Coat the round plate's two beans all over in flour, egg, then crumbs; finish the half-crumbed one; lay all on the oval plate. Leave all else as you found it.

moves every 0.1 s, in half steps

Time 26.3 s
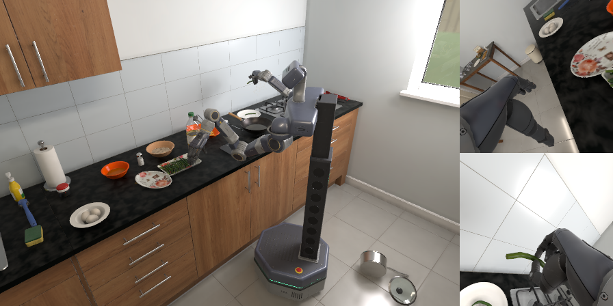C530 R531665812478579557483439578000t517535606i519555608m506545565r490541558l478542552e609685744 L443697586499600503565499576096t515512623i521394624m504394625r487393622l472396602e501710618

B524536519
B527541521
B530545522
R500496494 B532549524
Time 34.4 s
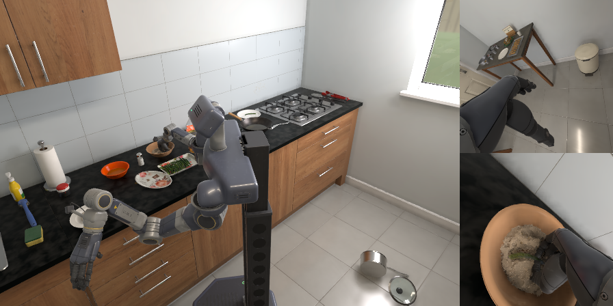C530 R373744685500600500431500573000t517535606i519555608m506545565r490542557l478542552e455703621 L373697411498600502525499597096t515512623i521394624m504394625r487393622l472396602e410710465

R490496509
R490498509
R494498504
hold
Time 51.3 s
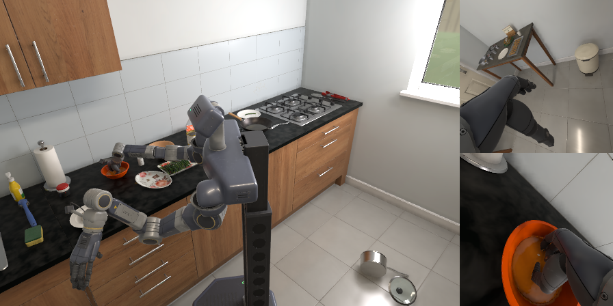C530 R312744622500600500427500568000t517535606i519555608m506544565r490542558l479541552e411698601 L373697411498600502525499597096t515512623i521394624m504394625r487393622l472396602e410710465

R495494490
R500482492e494488500
R502466498e496480506
R504446500
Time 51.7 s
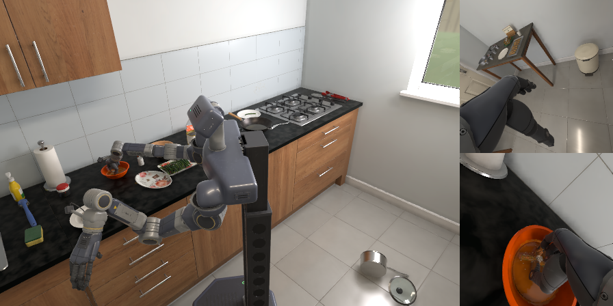C530 R311740621500600500427500568000t517535606i519555608m506544565r490542558l479541552e410696602 L373697411498600502525499597096t515512623i521394624m504394625r487393622l472396602e410710465

R504428498
R508414498500504506500
R512406497503508514500
R518404499505512520500e520480525
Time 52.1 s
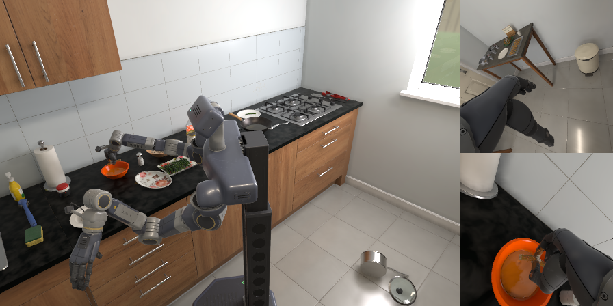C530 R312721621493600502430493571000t517535606i519555608m506544565r490542558l479541552e411691605 L372697411498600502525499597096t515512623i521394624m504394625r487393622l472396602e410710465

R520404499506516526500e522484525
R522402501508520528500e521486521
R522402499508520530500e517486517
R522404497508518530500e513482515
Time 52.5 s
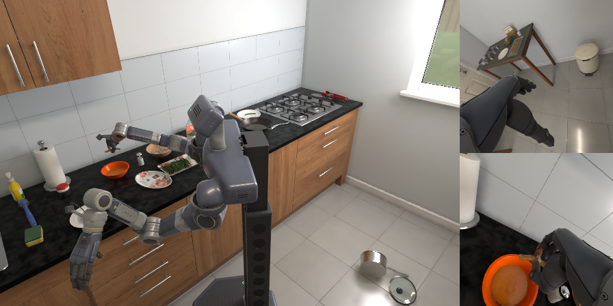C530 R316699622472595510444475579000t517535606i519555608m506544565r490542558l479541552e416688611 L373697411498600502525499597096t515512623i521394624m504394625r487393622l472396602e411710465

R522406497506518528500
R522404497506518528500
R520404499508520528500
R520408499508518528500e496474502
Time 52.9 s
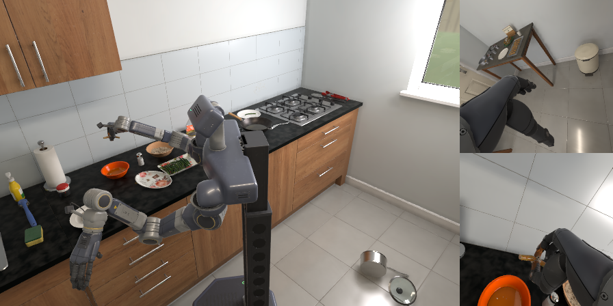C530 R319678622454587520463461584000t517535606i519555608m506544565r490542558l479541552e418684613 L373697411498600502525499597096t515512623i521394624m504394625r487393622l472396602e410710465

R518416497508516526500e494474500
R516432497505514520500e496478500
R512454495503510514500
R506476498502504508500
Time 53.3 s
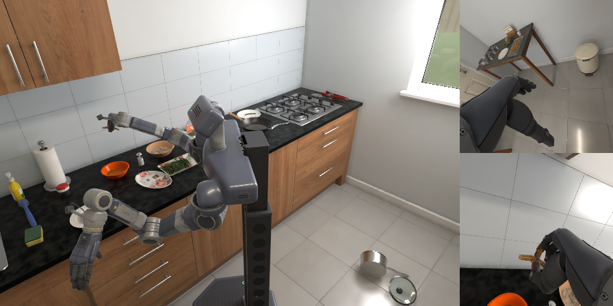C530 R321665622445579527476454586000t517535606i519555608m506544565r490542558l479541552e417679613 L373697411498600502525499597096t515512623i521394624m504394625r487393622l472396602e410710465

hold
hold
hold
R504498498
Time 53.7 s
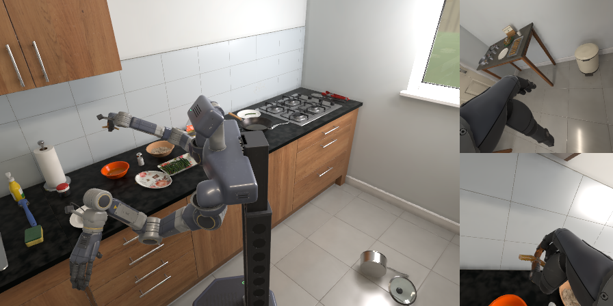C530 R321665622445579527476454585000t517535606i519555608m506544565r490542558l479541552e417679613 L373697411498600502525499597096t515512623i521394624m504394625r487393622l472396602e410710465

hold
hold
R504498498
hold
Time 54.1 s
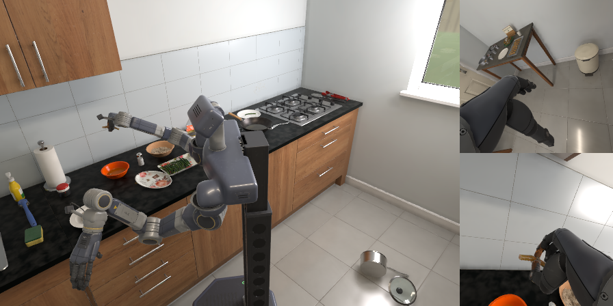C530 R321665622445579527476454585000t517535606i519555608m506544565r490542558l479541552e417679613 L373697411498600502525499597096t515512623i521394624m504394625r487393622l472396602e410710465

hold
hold
B498498499
B494492496
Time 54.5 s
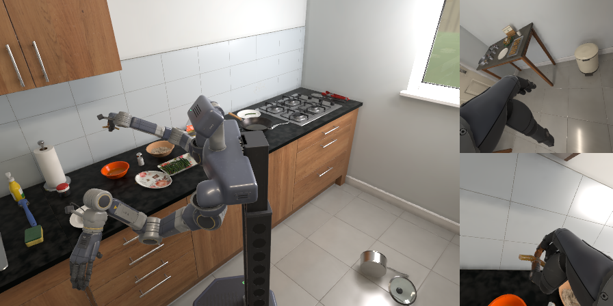C530 R322665623445579528476454585000t517535606i519555608m506544565r490542558l479541552e418679614 L372698411498600502526498597096t515512623i521394624m504394625r487393622l472396602e411710466

B487484492
R508498506 B480475488
B474468485
B469462481
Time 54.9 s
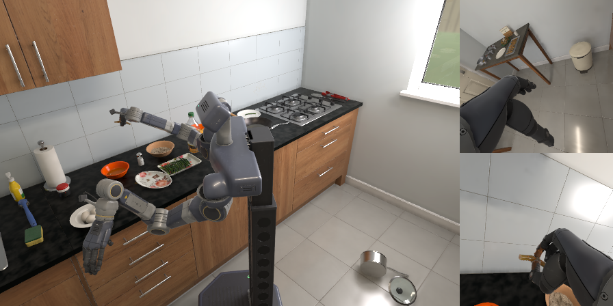C530 R335665642446579530480454586000t517535606i519555608m506544565r490542558l479541552e429679627 L378697428498600502529498596096t515512623i521394624m504394625r487393622l472396602e416710479

B465457479
B462454477
B460451476
B458449474
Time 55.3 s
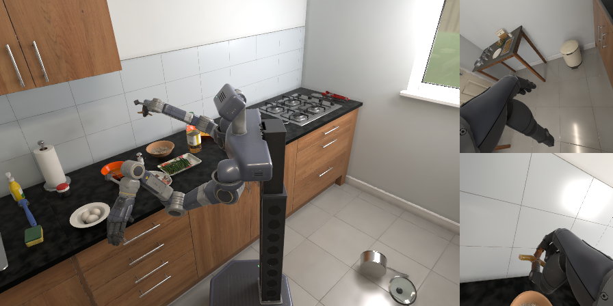C530 R360665675448579534486454588000t517535606i519555608m506544565r490542558l479541552e452679652 L387697459498600502536499593096t515512623i521394624m504394625r487393622l472396602e429710506

B458449474
B458450475
B460452476
B463455478
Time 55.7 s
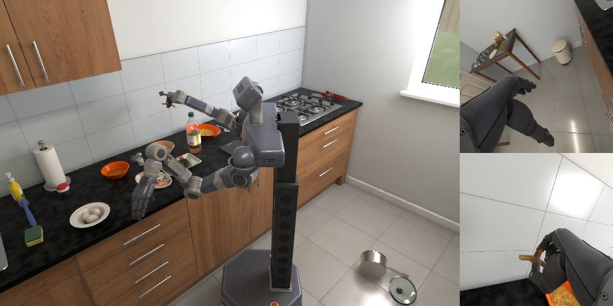C530 R390665708451579537493454588000t517535606i519555608m506544565r490542558l479541552e480679678 L400697491498600502543499590096t515512623i521394624m504394625r487393622l472396602e446710534

B467460480
B472466483
B478472486
B484479490
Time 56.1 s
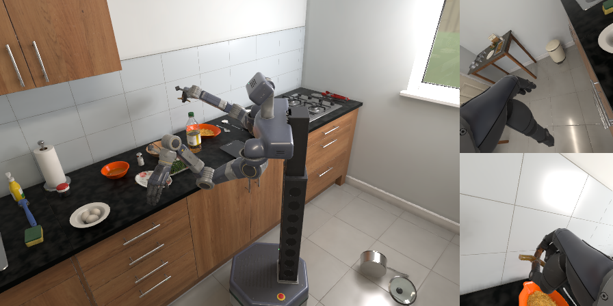C530 R411665728453579539497454589000t517535606i519555608m506544565r490542558l479541552e500679695 L410697511498600502548499588096t515512623i521394624m504394625r487393622l472396602e458710553

B490487493
B496495497
hold
hold
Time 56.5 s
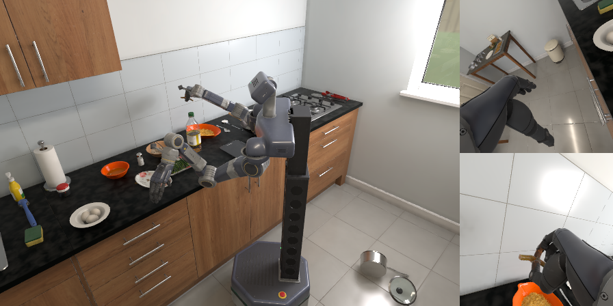C530 R413665730453579540498454589000t517535606i519555608m506544565r490542558l479541552e504679699 L411698513499600502548499588096t515512623i521394624m504394625r487393622l472396602e461710557

hold
hold
hold
hold
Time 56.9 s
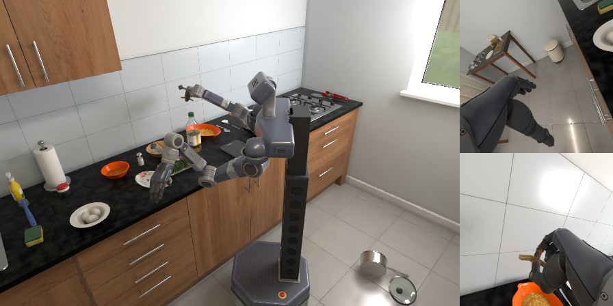C530 R414665731453579540498454589000t517535606i519555608m506544565r490542558l479541552e505679699 L411697514498600502548499588096t515512623i521394624m504394625r487393622l472396602e461710557

hold
hold
hold
hold
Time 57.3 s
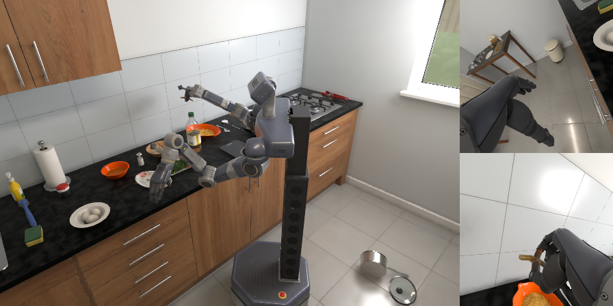C530 R413665731453579540498454589000t517535606i519555608m506544565r490542558l479541552e504679699 L411697514498600502548499588096t515512623i521394624m504394625r487393622l472396602e461710557

hold
R506508504493498490500
R509518512487496481500
R509522515482496475500
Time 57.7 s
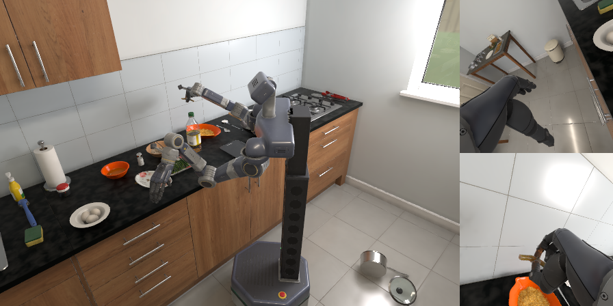C530 R415669733461586534492460591000t517535606i519555608m506544565r490542558l479541552e504678699 L411697514498600502548499588096t515512623i521394624m504394625r487393622l472396602e461710557

R511526517480494473500
R513530517480494473500
R513536521482494473500
R516550525484490475500
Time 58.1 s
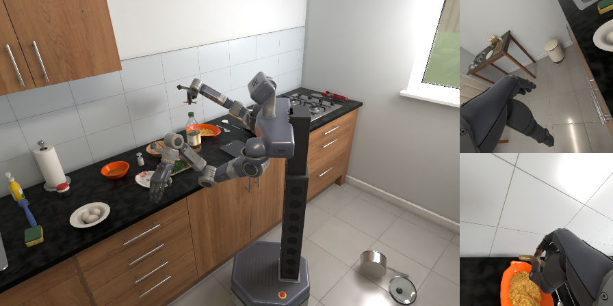C530 R418677737478596519481477595000t517535606i519555608m506544565r490542558l479541552e502675698 L411697514498600502548499588096t515512623i521394624m504394625r487393622l472396602e461710557

R520566529487488477500e510510503
R524578535491488483500
R526582535495490488500
R528586532498490492500
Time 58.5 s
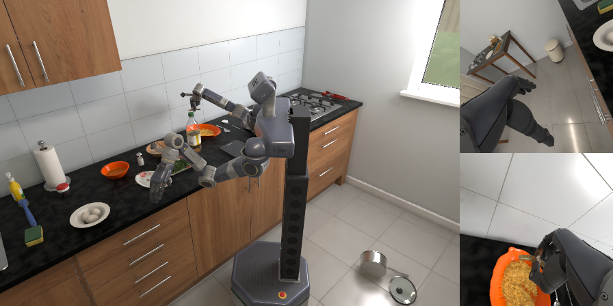C530 R423695744489599511470486594000t517535606i519555608m506544565r490542558l479541552e506681699 L411697514498600502548499588096t515512623i521394624m504394625r487393622l472396602e461710557

R526586531500488496500
R524588529498488496500e530544502
R522588527494488492500
R520584527489490489500
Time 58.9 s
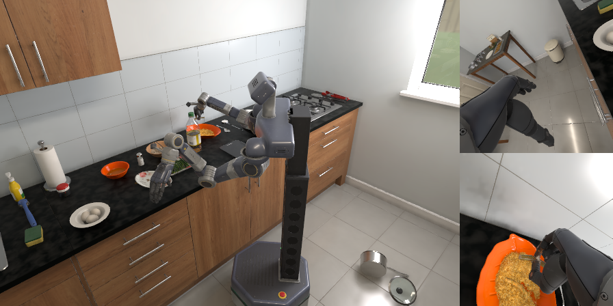C530 R428715751494600506461492592000t517535606i519555608m506544565r490542558l479541552e513691699 L411697514498600502548499588096t515512623i521394624m504394625r487393622l472396602e461710557

R517578523489492489500
R513560517492494492500
R509538512494494494500
R506516504
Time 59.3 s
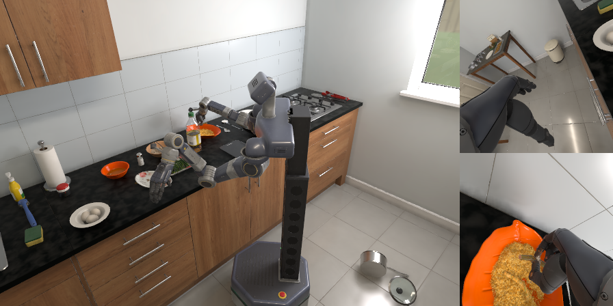C530 R430727755500600500456500590000t517535606i519555608m506544565r490542558l479541552e512694698 L411697514498600502548499588096t515512623i521394624m504394625r487393622l472396602e461710557

hold
hold
hold
R502498498
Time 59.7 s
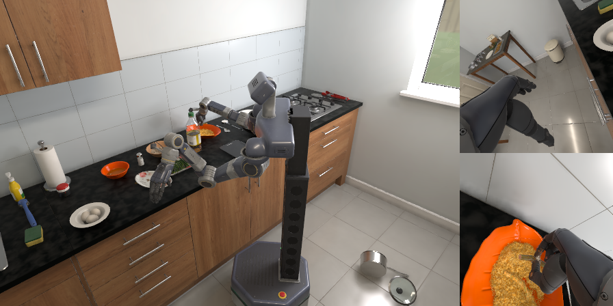C530 R430727755500600500456500590000t517535606i519555608m506544565r490542558l479541552e512695698 L411697514498600502548499588096t515512623i521394624m504394625r487393622l472396602e461710557

hold
hold
hold
hold
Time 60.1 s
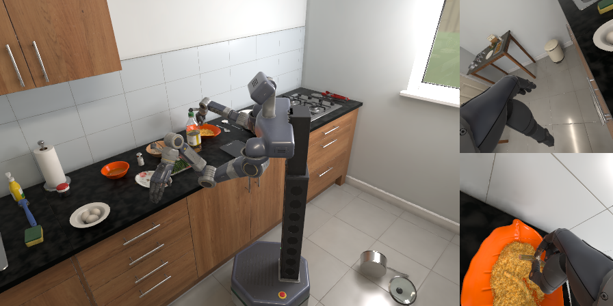C530 R430727755500600500456500590000t517535606i519555608m506544565r490542558l479541552e512695698 L411697514498600502548499588096t515512623i521394624m504394625r487393622l472396602e461710557

hold
hold
hold
hold
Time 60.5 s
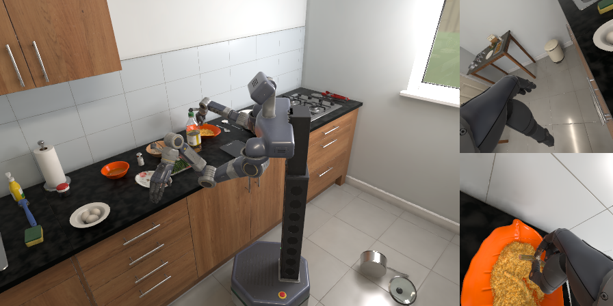C530 R430727755500600500456500590000t517535606i519555608m506544565r490542558l479541552e512695698 L411697514498600502548499588096t515512623i521394624m504394625r487393622l472396602e461710557

hold
hold
hold
hold
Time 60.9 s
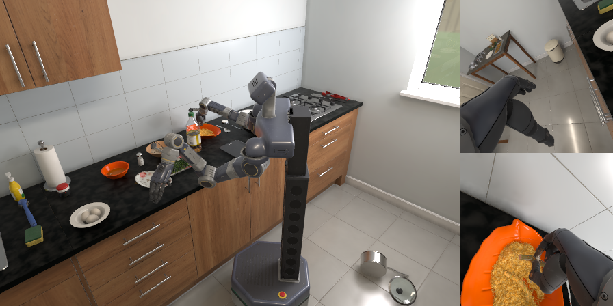C530 R430727755500600500456500590000t517535606i519555608m506544565r490542558l479541552e512695698 L411697514498600502548499588096t515512623i521394624m504394625r487393622l472396602e461710557

hold
hold
R492514502
R482532505
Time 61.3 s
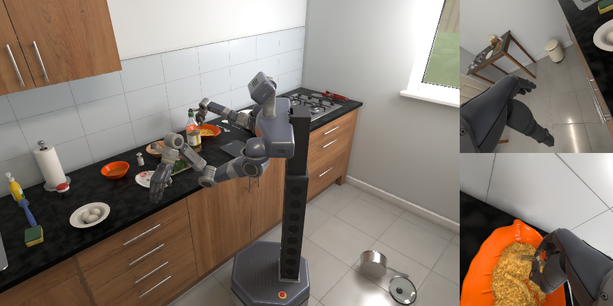C530 R429730756500600500456500590000t517535606i519555608m506544565r490542558l479541552e511695698 L411697514498600502548499588096t515512623i521394624m504394625r487393622l472396602e461710557

R476544505
R474550506
R482546505e475502489
R490538503
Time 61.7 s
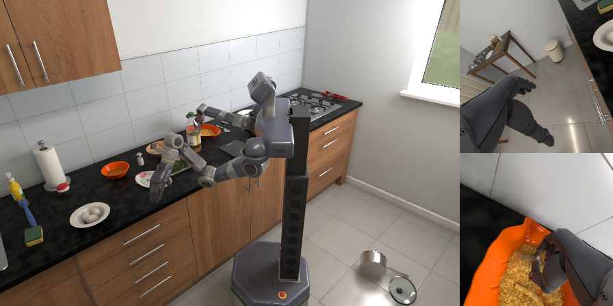C530 R424740757500600500456500590000t517535606i519555608m506544565r490542558l479541552e505696695 L411697514498600502548499588096t515512623i521394624m504394625r487393622l472396602e461710557

R498528500
R502522496
R508512492
R515504483
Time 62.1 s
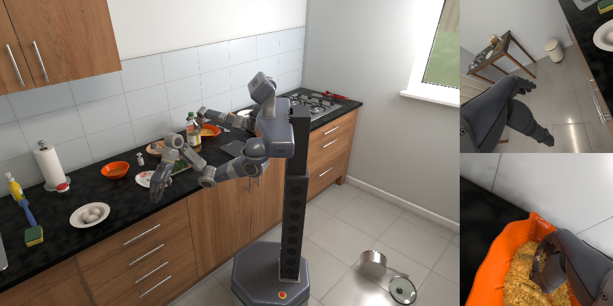C530 R424744757500600500456500590000t517535606i519555608m506544565r490542558l479541552e505698694 L411697514498600502548499588096t515512623i521394624m504394625r487393622l472396602e461710557

R525500474
R528498470
R526500472
R519498481
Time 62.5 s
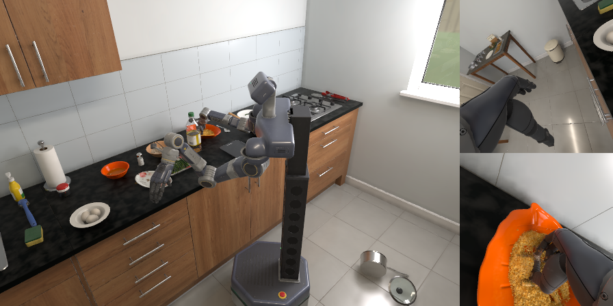C530 R429745751499600500456499590000t517535606i519555608m506544565r490542558l479541552e513703695 L411697514498600502548499588096t515512623i521394624m504394625r487393622l472396602e461710557

R506498494
R494498504
R488498509
R489498511
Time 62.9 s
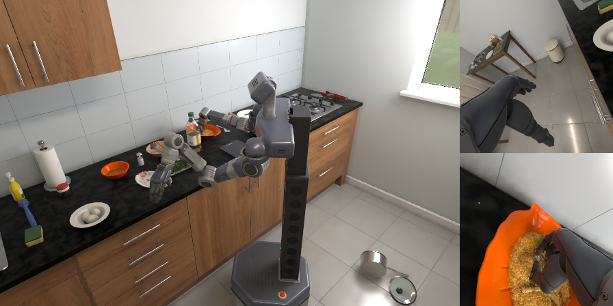C530 R428745753500600500456500590000t517535606i519555608m506544565r490542558l479541552e512702695 L411697514498600502548499588096t515512623i521394624m504394625r487393622l472396602e461710557

R494498506
hold
hold
hold
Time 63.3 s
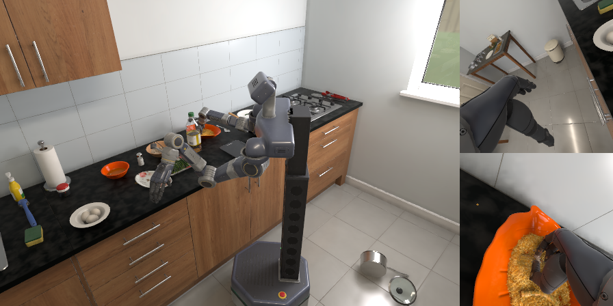C530 R427744753500600500456500590000t517535606i519555608m506544565r490542558l479541552e510702695 L411697514498600502548499588096t515512623i521394624m504394625r487393622l472396602e461710557

hold
hold
hold
Rt501501499i500501498m500500503r500499502l500499502
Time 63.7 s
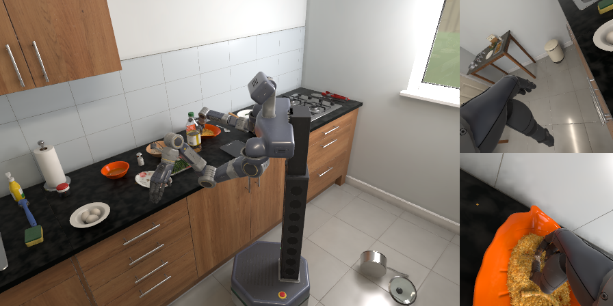C530 R427744753500600500456500590000t517535606i519555608m506544565r490542558l479541552e510702695 L411697514498600502548499588096t515512623i521394624m504394625r487393622l472396602e461710557

Rt501496500i499507499m500499507r500497504l501498503
Rt500493501i498511500m500499509r500499506l501498506
Rt500492501i498510500l500499505
Rt500495500i499506500m500500502r499501503
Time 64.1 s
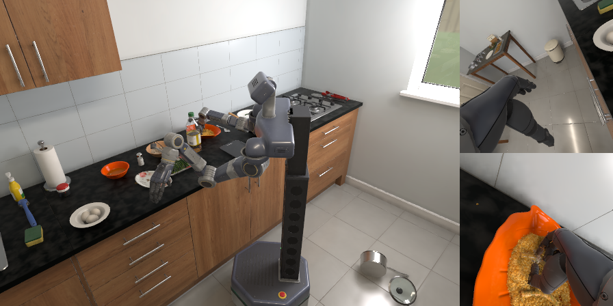C530 R427745753500600500456500590011t517528607i517566607m506543573r490540564l479539558e510702695 L411697514498600502548499588096t515512623i521394624m504394625r487393622l472396602e461710557

Ri500502500m500500501r500500502
Rr500500502l500500501
R502494496t500501500
R506480494
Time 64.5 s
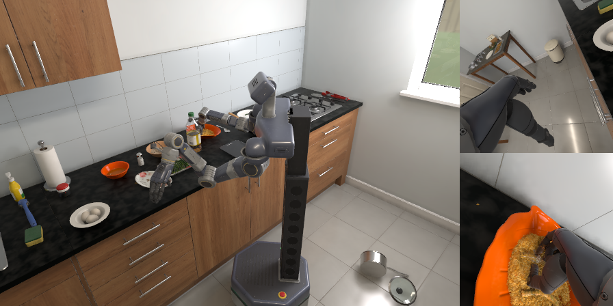C530 R427744753500600500456500590012t518528606i518567608m506543574r490541566l478539560e510702695 L411697514498600502548499588096t515512623i521394624m504394625r487393622l472396602e461710557

R513472489
R527480478e529502508
R530496472
R521510481
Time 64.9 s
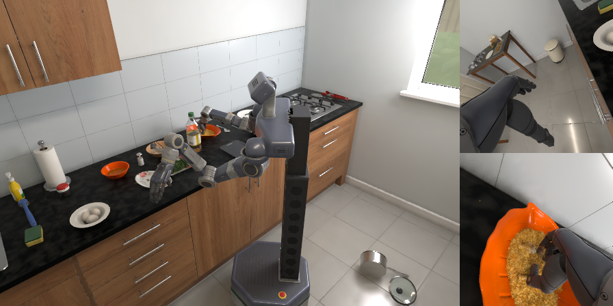C530 R432741749499600500456499590012t518528606i518567608m506543574r490541566l478539560e517703696 L411697514498600502548499588096t515512623i521394624m504394625r487393622l472396602e461710557

R508514492
R500508500
R498502506
R497502510i500500501
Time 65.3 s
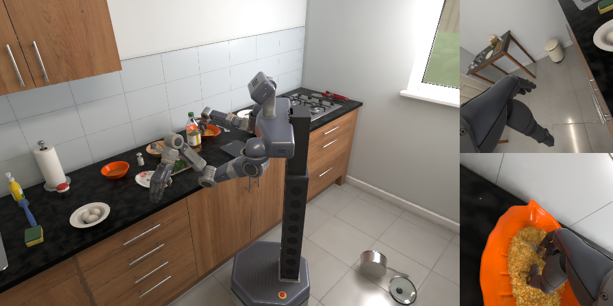C530 R432743750499600500456499590012t518528606i518566607m506543574r490541566l478539560e517704696 L411697513498600502548499588096t515512623i521394624m504394625r487393622l472396602e461710557

R495502514
R493500514
R493500514
R495500512i499502502
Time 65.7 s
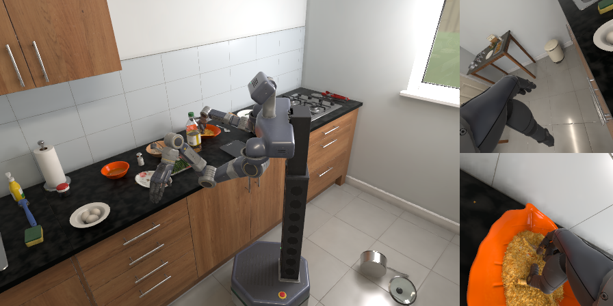C530 R430742753499600500456499590011t518528606i518565607m506543574r490541566l478539560e514702696 L411697514498600502548499588096t515512623i521394624m504394625r487393622l472396602e461710557

R497496510i499502502
R499488512
R501484514i499502501
R501484512
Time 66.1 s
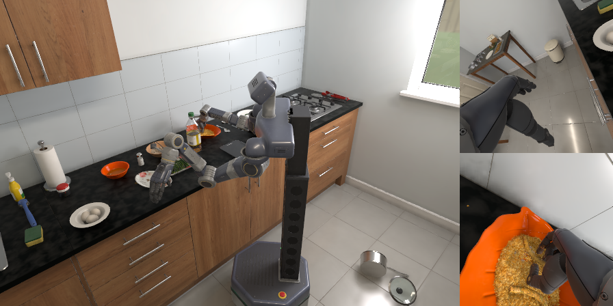C530 R430741757500600500457500590012t517528606i517567609m506543574r490541566l478539560e512700696 L411697514498600502548499588096t515512623i521394624m504394625r487393622l472396602e461710557

R502488508i500500499
R502492504i500499499
hold
hold
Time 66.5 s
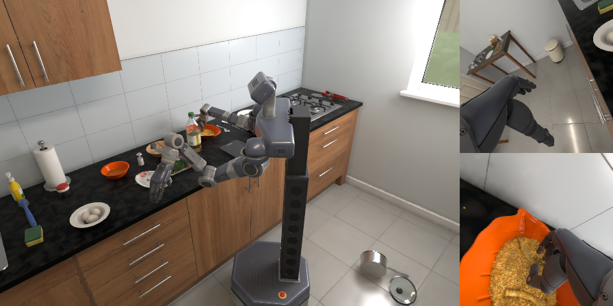C530 R430740758500600500456500590012t517528606i517566608m506543574r490541566l478539560e511698696 L411697514498600502548499588096t515512623i521394624m504394625r487393622l472396602e461710557

hold
hold
hold
hold
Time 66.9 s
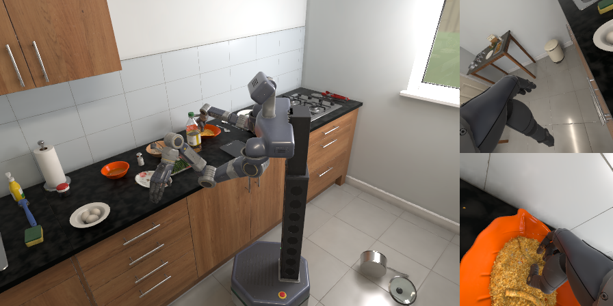C530 R430740758500600500456500590012t517528606i517566608m506543574r490541566l478539560e511698696 L411697514498600502548499588096t515512623i521394624m504394625r487393622l472396602e461710557

hold
hold
hold
hold
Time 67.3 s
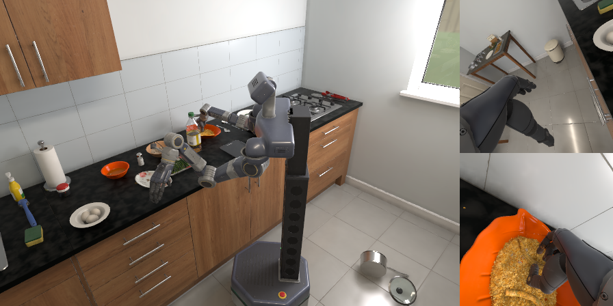C530 R430740758500600500456500590012t517528606i517566608m506543574r490541566l478539560e511699696 L411697514498600502548499588096t515512623i521394624m504394625r487393622l472396602e461710557

hold
hold
hold
hold
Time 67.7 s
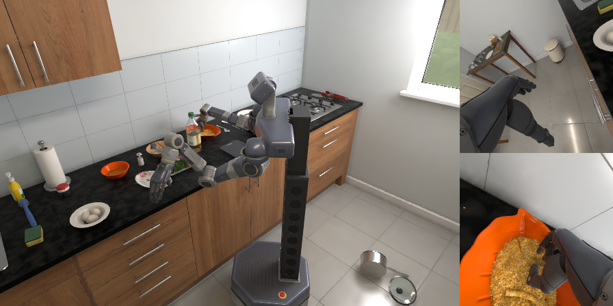C530 R430740758500600500456500590012t517528606i517566608m506543574r490541566l478539560e511699696 L411697514498600502548499588096t515512623i521394624m504394625r487393622l472396602e461710557

hold
hold
hold
hold
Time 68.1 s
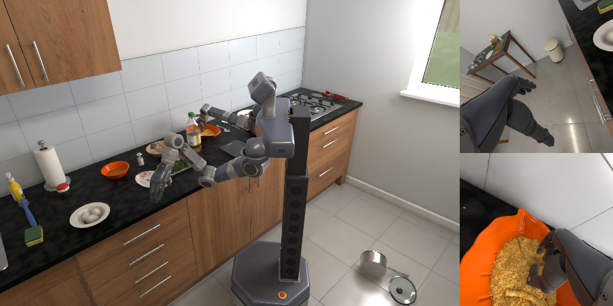C530 R430740758500600500456500590012t517528606i517566608m506543574r490541566l478539560e511699696 L411697514498600502548499588096t515512623i521394624m504394625r487393622l472396602e461710557

hold
hold
hold
hold
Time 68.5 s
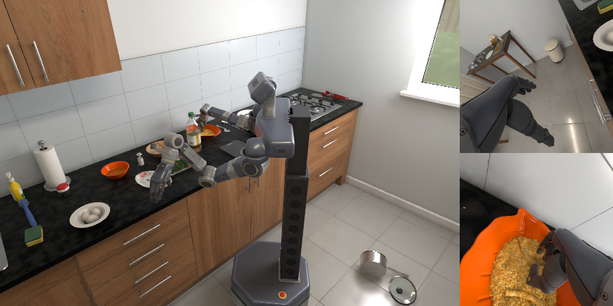C530 R430740758500600500456500590012t517528606i517566608m506543574r490541566l478539560e511699696 L411697514498600502548499588096t515512623i521394624m504394625r487393622l472396602e461710557

R502508498500506500500
R502516498500510500500
R502520496500510500500
R502516496500510500500
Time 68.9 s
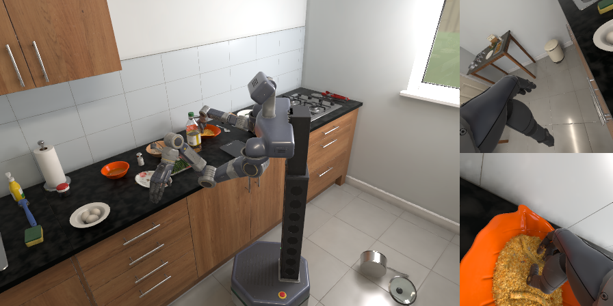C530 R430743758500600500462500593012t517528606i517566608m506543574r490541566l478539560e510700696 L411697514498600502548499588096t515512623i521394624m504394625r487393622l472396602e461710557

R504510496500508500500
R504502498
hold
hold
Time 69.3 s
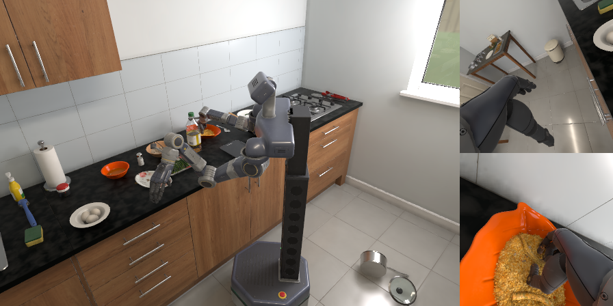C530 R430744758500600500465500594012t517528606i517566608m506543574r490541566l478539560e510700695 L411697514498600502548499588096t515512623i521394624m504394625r487393622l472396602e461710557

hold
hold
hold
hold
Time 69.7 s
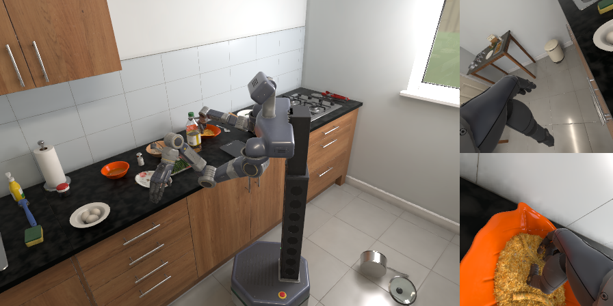C530 R430744758500600500465500594012t517528606i517566608m506543574r490541566l478539560e510700695 L411697514498600502548499588096t515512623i521394624m504394625r487393622l472396602e461710557

hold
hold
hold
hold
